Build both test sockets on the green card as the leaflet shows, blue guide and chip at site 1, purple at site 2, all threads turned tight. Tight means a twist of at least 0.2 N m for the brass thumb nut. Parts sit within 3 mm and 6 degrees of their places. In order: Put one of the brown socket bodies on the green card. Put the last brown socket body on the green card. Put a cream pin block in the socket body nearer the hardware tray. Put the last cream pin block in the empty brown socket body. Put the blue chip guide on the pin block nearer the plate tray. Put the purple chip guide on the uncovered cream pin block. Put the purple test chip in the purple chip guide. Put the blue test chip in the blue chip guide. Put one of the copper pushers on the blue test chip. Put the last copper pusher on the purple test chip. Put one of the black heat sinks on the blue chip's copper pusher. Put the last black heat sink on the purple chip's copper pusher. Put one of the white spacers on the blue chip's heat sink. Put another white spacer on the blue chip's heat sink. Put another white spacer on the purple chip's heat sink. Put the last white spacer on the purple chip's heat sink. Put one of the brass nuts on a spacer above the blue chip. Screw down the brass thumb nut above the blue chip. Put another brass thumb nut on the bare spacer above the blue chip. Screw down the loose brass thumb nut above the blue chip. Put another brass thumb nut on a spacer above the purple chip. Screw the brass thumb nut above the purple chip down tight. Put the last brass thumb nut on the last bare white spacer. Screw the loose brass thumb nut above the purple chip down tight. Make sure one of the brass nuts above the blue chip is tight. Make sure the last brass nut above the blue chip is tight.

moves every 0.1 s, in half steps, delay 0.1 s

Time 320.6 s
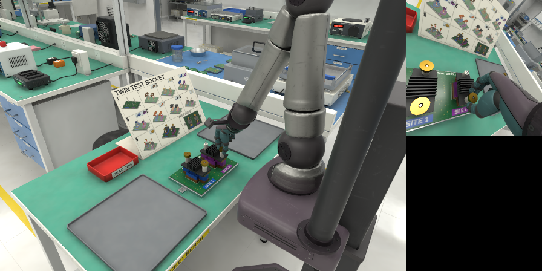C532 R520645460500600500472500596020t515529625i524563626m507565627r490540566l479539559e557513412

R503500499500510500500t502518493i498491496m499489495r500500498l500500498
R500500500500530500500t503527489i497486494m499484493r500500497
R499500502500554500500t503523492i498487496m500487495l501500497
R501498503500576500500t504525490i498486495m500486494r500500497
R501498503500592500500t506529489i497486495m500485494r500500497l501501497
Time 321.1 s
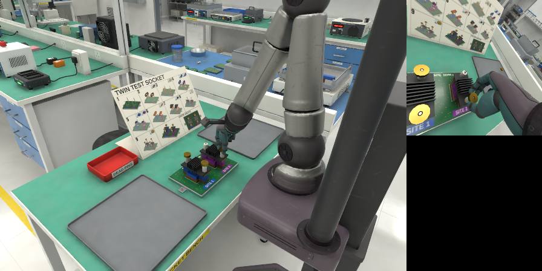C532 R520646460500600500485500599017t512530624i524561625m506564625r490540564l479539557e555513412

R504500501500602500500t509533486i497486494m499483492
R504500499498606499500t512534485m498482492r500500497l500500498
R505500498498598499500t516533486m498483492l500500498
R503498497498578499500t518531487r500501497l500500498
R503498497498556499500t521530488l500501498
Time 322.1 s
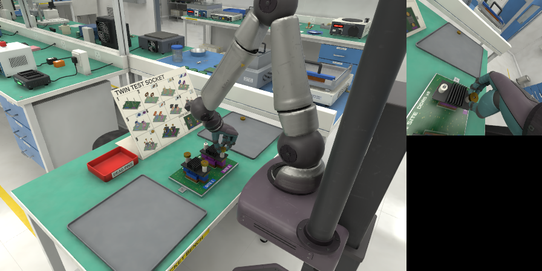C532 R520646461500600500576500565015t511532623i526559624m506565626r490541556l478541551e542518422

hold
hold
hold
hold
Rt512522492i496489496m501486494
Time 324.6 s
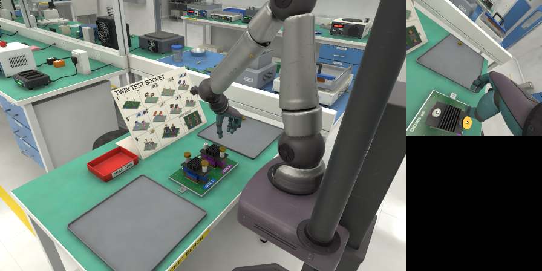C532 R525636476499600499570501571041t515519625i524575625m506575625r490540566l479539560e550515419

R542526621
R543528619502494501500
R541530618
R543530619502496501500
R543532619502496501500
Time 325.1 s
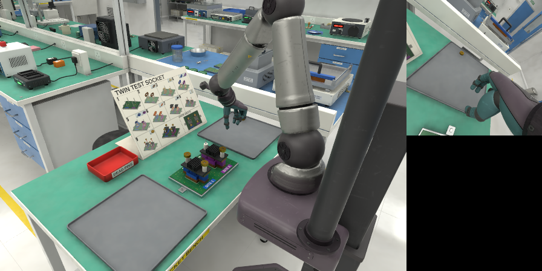C532 R533641501500600500568500574041t515519625i524575625m506575625r490540566l479539560e549521432

R543532619
R541532618502494501500
R541532618
R541532618502494501500
R541532618
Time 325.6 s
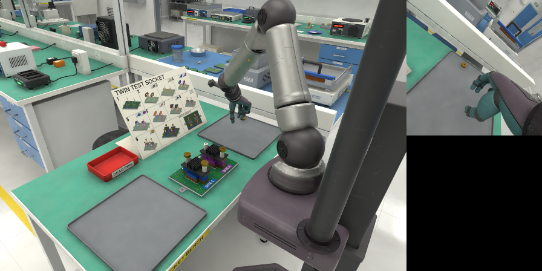C532 R542648528500600500565500576041t515519625i524575625m506575625r490540566l479539560e551533451

R540530616503496499500
R538530613503496499500
R536528608
R532526596502496501500e519566553
R528520578502496501500
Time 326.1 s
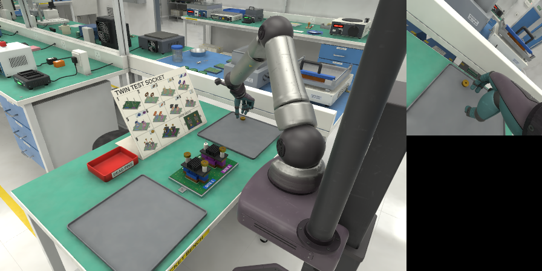C532 R550654550501600500563500578041t515519625i524575625m506575625r490540566l479539560e556544463

R519514553
hold
hold
hold
hold
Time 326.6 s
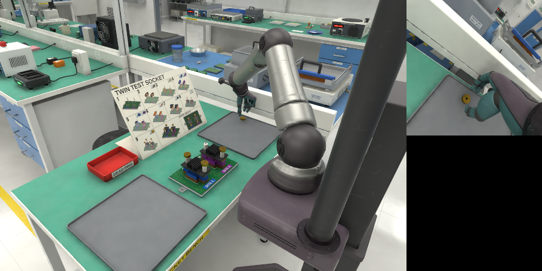C532 R553657561500600500562500579041t515519625i524575625m506575625r490540566l479539560e558552469

hold
hold
R499496497
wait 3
R501512496
R501528496
R501540496
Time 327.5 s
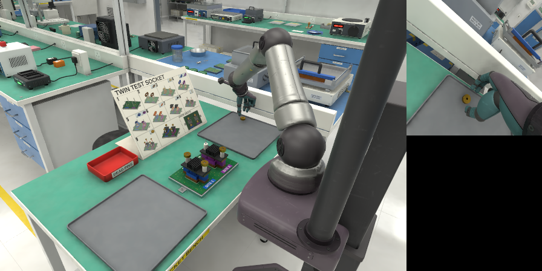C532 R553657561500600501562499579041t515519625i524575625m506575625r490540566l479539560e558552469

R501542496
R503536497
R501528496
R501516496
hold
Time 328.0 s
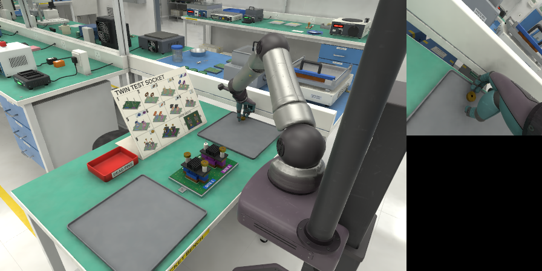C532 R553666561500600500562500579041t515519625i524575625m506575625r490540566l479539560e557557472

hold
hold
Rt500512500i500488500m500489500
hold
Rt500512500i500489500m500489500
Rt500508498i499496499m500497499r500500499l500500499
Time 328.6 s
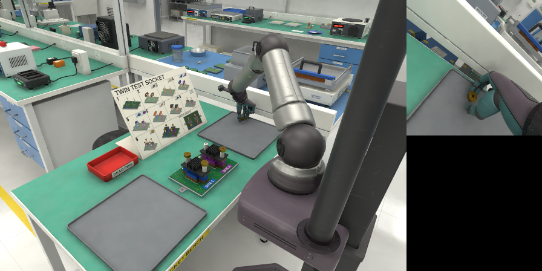C532 R553666560500600501562499579025t515526625i524566626m506567625r490540566l479539560e557557472

R501500498t501519494i498491497m500493497r500500497l500500498
Rt503528489i498487495m500489495l501500497
Rt502524490r500500497l501501497
Rt502523491i498486495m500488495r500500497
Rt502521493i498487496r500500497l501501498
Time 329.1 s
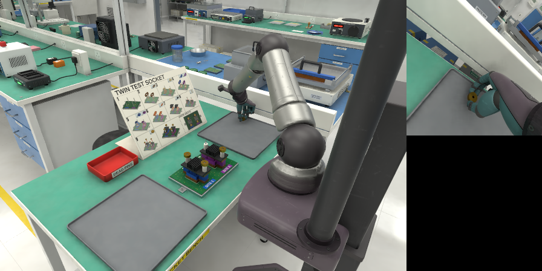C532 R554666560500600500562499579017t515532624i524564625m506564625r490540563l479539557e557557472

Rt502520493m500489496r500500497l500500498
Ri498488496r500500497l500500498
Rt501515496i498492498m500493498l500500498
R501494498r500501497l500501498
R501476498l500501498
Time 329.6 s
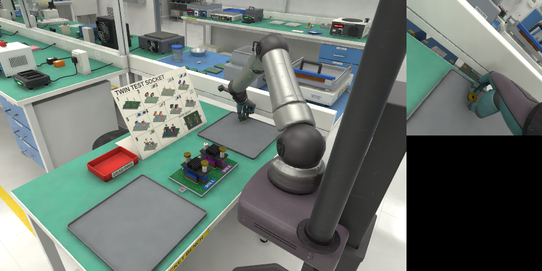C532 R554666560500600501562499579018t515531624i525563625m506564625r490540559l479540554e557557472

R499454496t502515495
R496426488500492500500t502514496r500501499l500501499
R488412474500482500500t502513496m500493497
R473418446500470500500r500502499e511418445
R455436418500462500500e501414432
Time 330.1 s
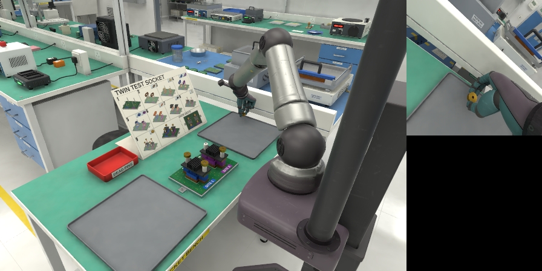C532 R553657559500600501559499581018t516531624i524564626m506564625r490542557l478542551e559550468

R444456395500458500500t500513496e492416427
R440464388500456500500t500514496e491424425
R439468385499456502500e491428423
R440468383497456501500t501515496
R438470382497456501500
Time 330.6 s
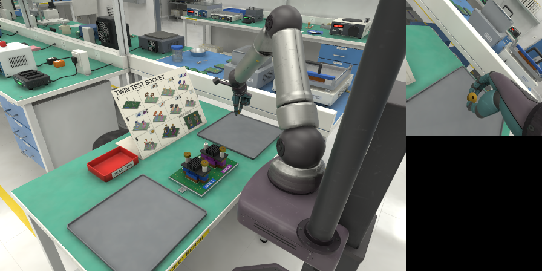C532 R542646540500600501533499594018t516530624i524563626m506564625r490543556l478542551e558533453

R440470383498454499500
R439470385500454500500
R439470385500454500500
R439470385500456500500
R439470385500456500500t501514496m499494498
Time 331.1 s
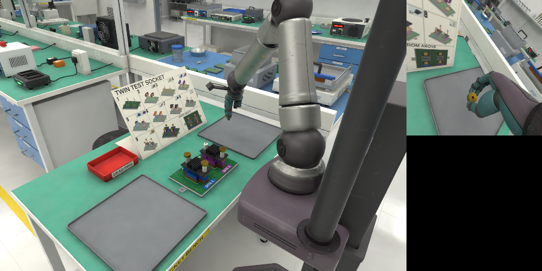C532 R529640517500600501502499600018t516530624i524563626m506564625r490543556l478542551e557522437

R441474384500456500500
R440480383499456502500
R440494383497456501500
R439506385497456501500
R443518391498458499500
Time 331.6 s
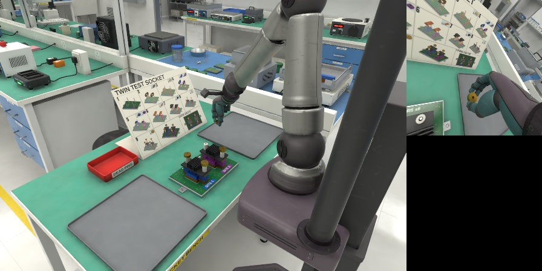C532 R517635493500600501471499596018t516530624i524563626m505564625r490543556l478542551e558515421

R450524402500460500500
R460524420500468500500
R471518439499476502500
R482510462499484502500
R490504481
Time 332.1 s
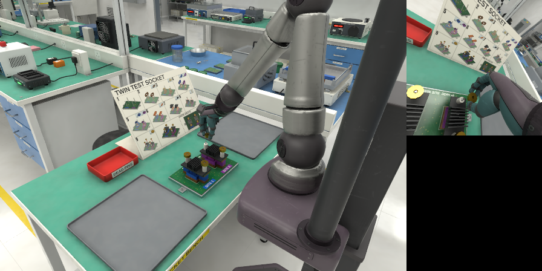C532 R506640474500600501447499585018t516530624i524563626m505564625r490543556l478542551e560515420

hold
hold
hold
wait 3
R504500501
hold
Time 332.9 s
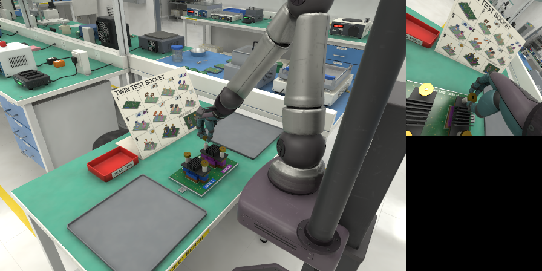C532 R505640472499600501444499583018t516530624i524563626m505564625r490543556l478542551e561515421

hold
R504500499
R503500499
hold
hold
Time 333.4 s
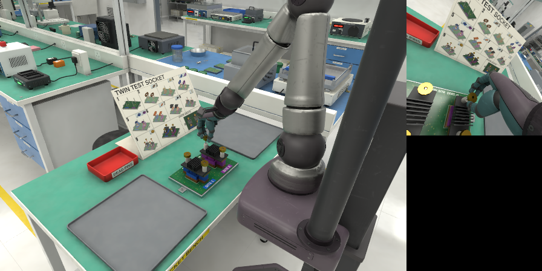C532 R505640472499600501444499583018t516530624i524563626m505564625r490543556l478542551e562515421

R500500500
R497504501501500498500t500513496
R497508501
R497510501
R502510501
R502510501
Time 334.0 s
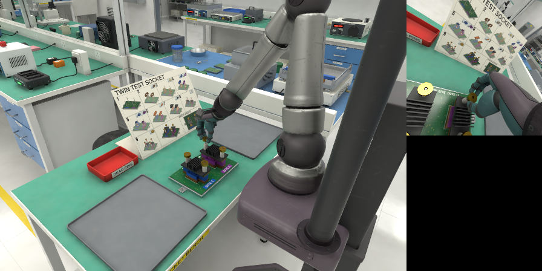C532 R505642473500600501444499583018t515530624i524563625m505564625r490543556l478542551e561516423

R503510499
R500512500
R500510500502518501500
R500506500502548501500
R502500501502558501500
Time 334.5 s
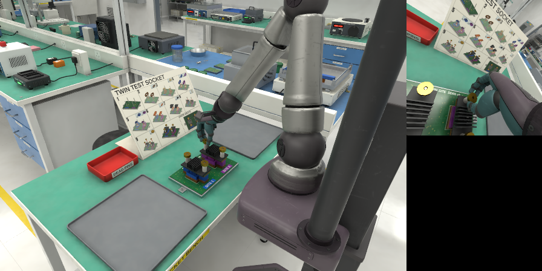C532 R505644473500600501448499585018t515529624i524563625m505563625r490543556l478542551e561517427

R503500499500546500500t502515496m501495498
hold
hold
hold
hold
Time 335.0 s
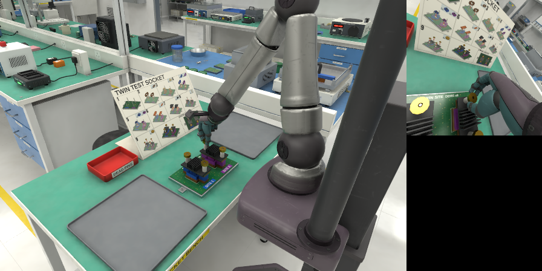C532 R505644473500600501470499595019t514530624i524563625m507564625r490543556l478542551e555517425

Rt503511497i499495498m500496498
Rt501504499i500498499m500498499
Rt500499500i500501500m500501500
Rt500497500i500503500m500503500
Rt500495500i500505500m500505500
Rt500487500i500514500m500513500r500500503l501498502
Rt501490500i499511500m500510500r500499504l500499503
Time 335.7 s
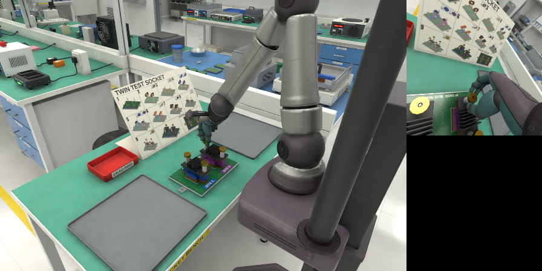C532 R505644473500600501470499595027t514525624i524567625m507568625r490543556l478542551e555517425

Rt501494500i499507500r500498507l500498506
hold
Rr499500503l500500503
R499500502r500500502l501500502
R481504517r500500502
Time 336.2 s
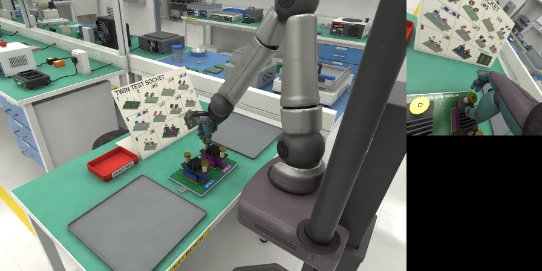C532 R505644473500600501470499595045t515517624i524577625m507577625r490541564l478540558e555517425

R463508532498500499500e483518541
R458508547l500500501e483522547
R467506550r500499501
R495500551
R519498547t498506500
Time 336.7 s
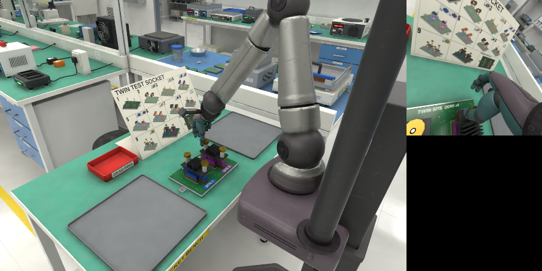C532 R498646480501600500470500595049t517513625i524577625m507577625r490540566l478539559e552520433

R542498530
R556498509t494505499
R552500480t492501499
R536502458t492495500
R507502450t495492501
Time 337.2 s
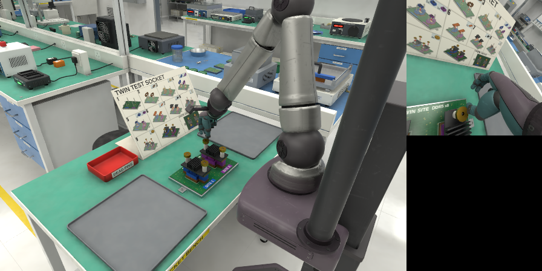C532 R506645483501600500470500595036t514526623i524577625m507577625r490540566l478539559e555519432

R482500454t499490501
R464500470t502491501
R455500488t505494501
R457500513t508498501
R467500533t509504500
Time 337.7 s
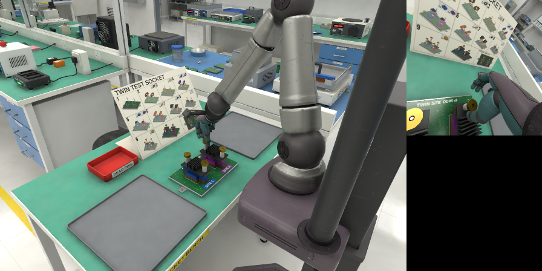C532 R501646477501600500470500595052t508509624i524577625m507577625r490540566l478539559e554519430

R492498546t508508500
R517498548t504511500
R542496532t500510499
R554498509t496509499
R552498480
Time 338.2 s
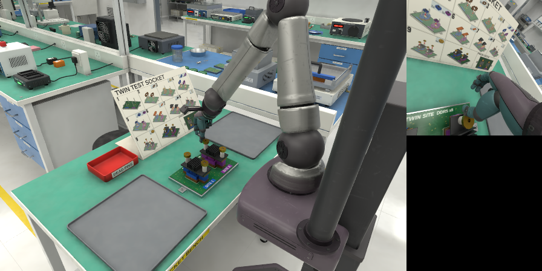C532 R502646484500600500470500595039t523523623i524577625m507577625r490540566l478539559e554520432

R536500458t491498501
R510502448t492492501e509494486
R484502450t496488502
R464502468t500487502
R454502486t505489502
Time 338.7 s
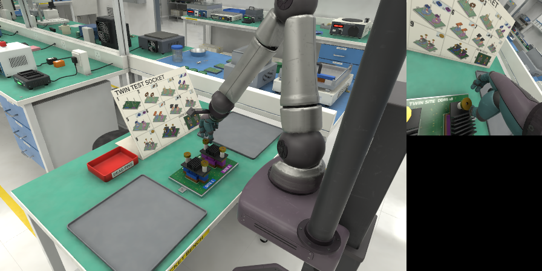C532 R505646478501600500470500595040t507521623i524577625m507577625r490540566l478539559e556518430

R456500512t510494501
R467500533t511501500
R492498548t509506500
R517498548t505510500
R540496531t501511500
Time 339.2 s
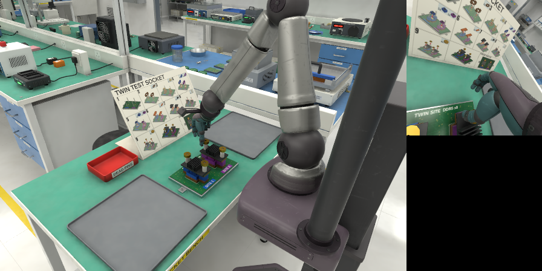C532 R498646481501600500470500595053t520508624i524577625m507577625r490540566l478539559e552520433

R554498509t496510500
R552498480t494505500
R538500458t492498500
R510502448t490492500
R486504450t493486501
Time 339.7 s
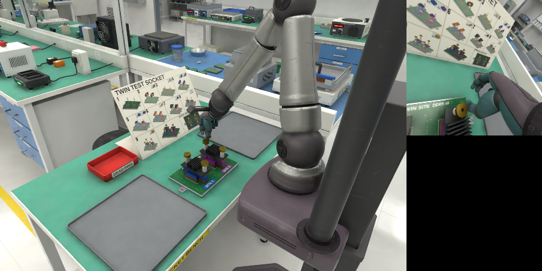C532 R506645482500600500471500596031t517531622i524577625m507577625r490540566l478539559e556519431

R463504466t498484502
R453502483t504486502
R454500509t509492501
R465498532t511500501
R492498546t509505501e502510524
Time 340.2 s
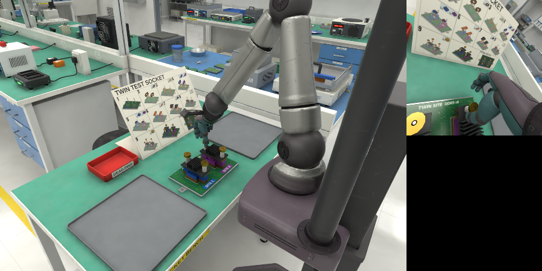C532 R500646478501600500469500595055t511506624i524577625m507577625r490540566l478539559e553519431

R517498548t506510501
R542498532t501512500
R554498509t497512500
R552500480t491507499
R538500458t489500500
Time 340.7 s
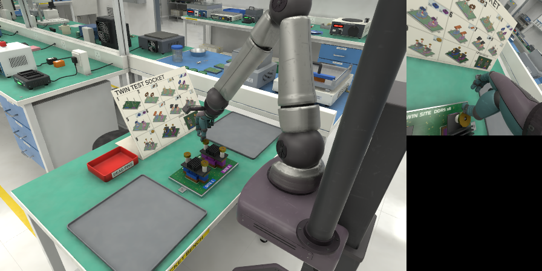C532 R503646484500600500470500595037t525525624i524577625m507577625r490540566l478539559e554520433

R512502449t490492501
R485502452t494487502
R463502468t498485502
R452502487t504487501
R455500514t509493501
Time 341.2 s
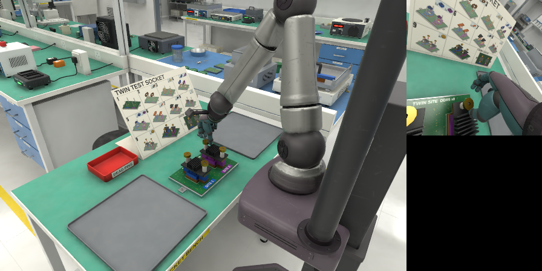C532 R504646477501600500470500595047t504515624i524577625m507577625r490540566l478539559e555519430

R470500538t512500501
R499498551t510507500
R529498551t506512500
R556498528t500514500
R568498499t496513500e535488485
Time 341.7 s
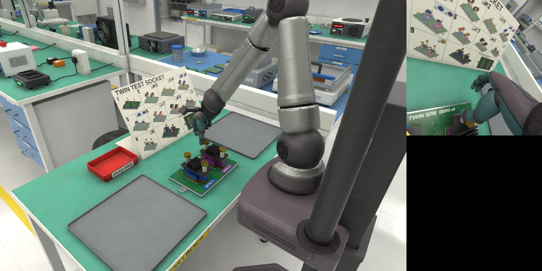C532 R500646484500600500470500595052t527510624i524577625m507577625r490540566l478539559e553521433

R555500464t490509500
R528502444t485501501
R495504447t482490503
R471504462t480479505
R460506486t481469506
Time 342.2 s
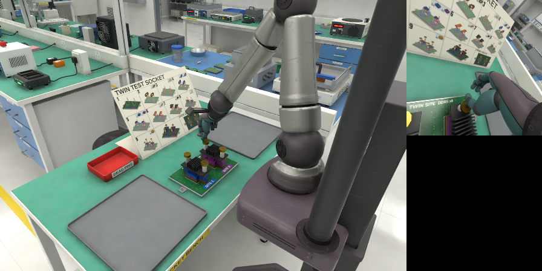C532 R503645478500600501471499596019t524543619i524577625m507577625r490540566l478539559e555518430

R463506508t478465504
R479508529t483461503
R503508539t488462501
R536508536t493466500
R563508520t495471498
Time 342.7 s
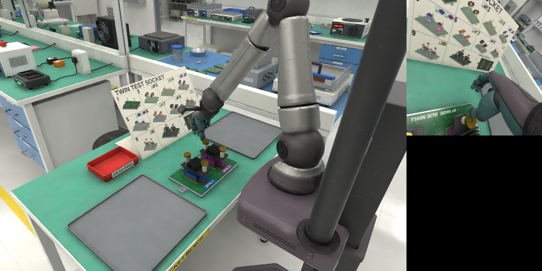C532 R498645484500600500470500595045t512517624i524577625m507577625r490540566l478539559e553520433

R574508488t493476497
R570510453
R539510425t477477497e516488478
R508510412501494498500e503494484
R497512425t476462500
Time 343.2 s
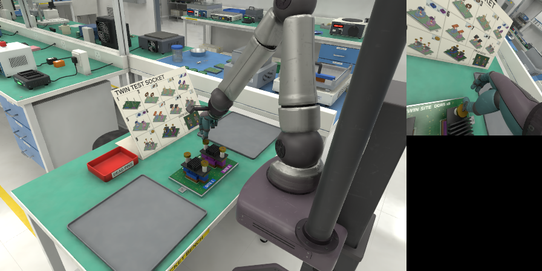C532 R505644480499600501472499596022t525540619i524577625m507577625r490540566l478539559e557518429

R500512445t474457501
Rt477453503
Rt480452504
Rt482452505
Rt484451506
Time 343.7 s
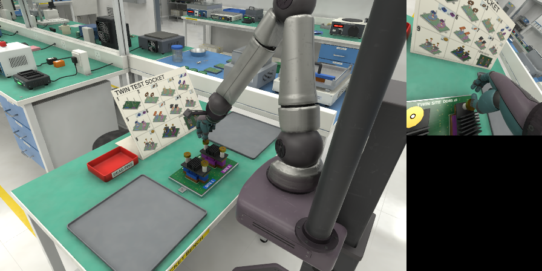C532 R503645476499600502470498595013t514548615i524577625m507577625r490540566l478539559e556518429

R514506477t488453505
R505502491t495467502
R497478501t511504502
R502464501t514514503
R503466499t512515503
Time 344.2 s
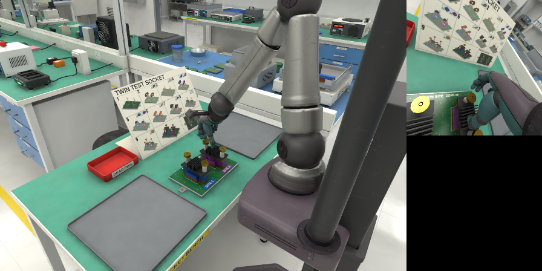C532 R505643472500600500469500595056t506506623i524577625m507577625r490540566l478539559e557517426

Rt506508501
hold
hold
hold
R502520501
R500540500
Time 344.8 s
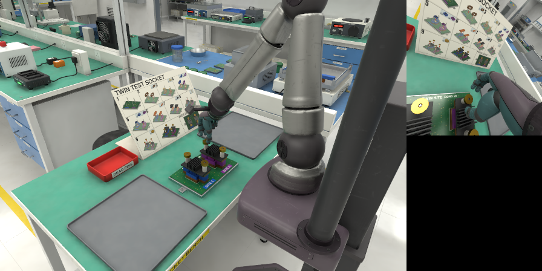C532 R505640473500600500469500595045t515517624i524577625m507577625r490540566l478539559e558515421

R500540500
hold
R501508498
hold
hold
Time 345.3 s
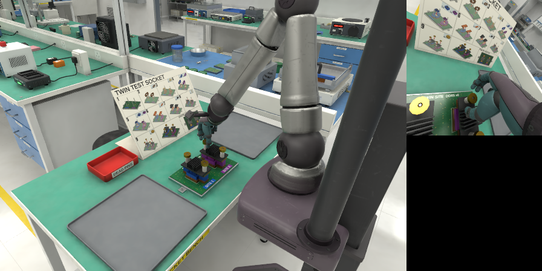C532 R505645473500600500469500595045t515517624i524577625m507577625r490540566l478539559e556518427

hold
R503498499500502500500t500511500i500488500m500489501
R503498499500504500500
R503498499500506500500t500511500i500488500m500488500
R502498501500506500500t500511500i500492500m500492500
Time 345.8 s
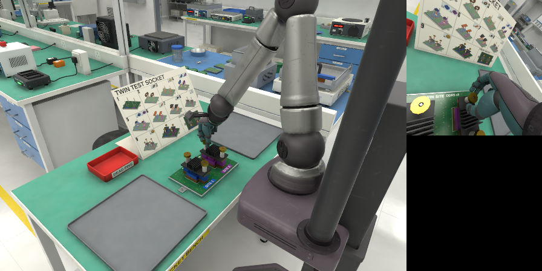C532 R505646472500600500470500595026t515526624i524566625m507567626r490540566l478539559e556518428

R502500501500506500500t500509500m500494500
R503500499500506500500t501505498i499497499m499496498
R503500499500506500500t502518493i498491496m499491495r500501498l500500498
R503500499500512500500t503529487i498486494m499485492r500500497l501500497
R502498501500538500500t502521492i499489496m500488495
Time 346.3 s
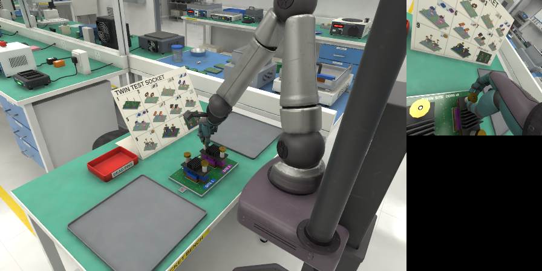C532 R505646472500600500474500597018t515530624i523563625m506564625r490541565l478539558e555518428

R502498501502570501500t502521492r500500497l501501498
R502498501500594500500m499488495r500500497l501500498
R502498501500604500500t504524491m498487494l500500498
R504498499500608500500t507527489i497490496m498485493r500500497l500500498
R507498498501608498500t510530488i497490496m498482492l500500498e452536545
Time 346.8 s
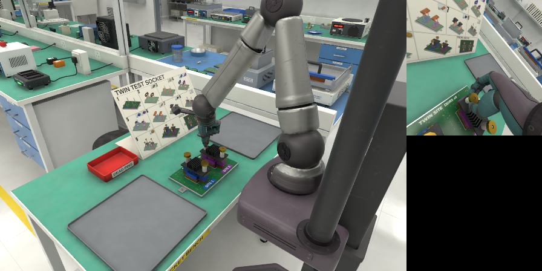C532 R504646473500600500526500596016t509531623i524559624m507565626r490540561l479540555e548520431

R505498498501608498500t512531487i497489496m499481491r500501497l500501498
R507498498498604499500t514530487l500501498
R507498498498586499500t515530487i497488495
R503498499500480500500t516530487r499501499l500501499
hold
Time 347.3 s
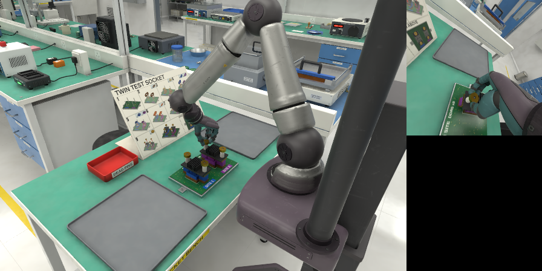C532 R504646473500600501582500558014t507532622i524559624m505565625r491541557l479541552e539527439

Rt518530487r499501499l500501499
hold
hold
R502498501500498500500t509520493i497490497m501488495
R502498501500496500500t502505499i499498499m500497499
